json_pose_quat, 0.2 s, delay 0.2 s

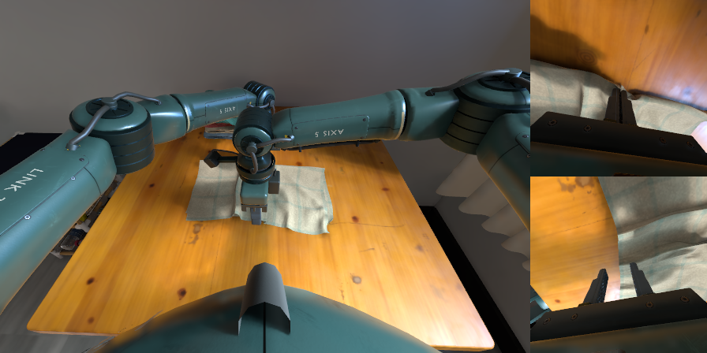R 397 17 804, 0 1 -100, 100 -4 0, 40. L 585 13 767, -1 -1 -100, -3 -100 1, 2. Base. Head 0 46. Camera 109 0 1210, 70 0 -72, 0 -100 0
{"right": {"position": [0.397, 0.017, 0.804], "rotation": [0.001, -0.723, -0.691, -0.003], "gripper": 0.040}, "left": {"position": [0.585, 0.013, 0.767], "rotation": [0.003, 1.000, -0.017, -0.006], "gripper": 0.002}, "base": [0.000, 0.000, 0.000], "head": [-0.002, 0.802]}

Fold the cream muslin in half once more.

{"right": {"position": [0.401, 0.017, 0.799], "rotation": [0.002, -0.722, -0.692, -0.003]}, "left": {"position": [0.584, 0.013, 0.765], "rotation": [0.004, 1.000, -0.017, -0.007], "gripper": 0.004}}
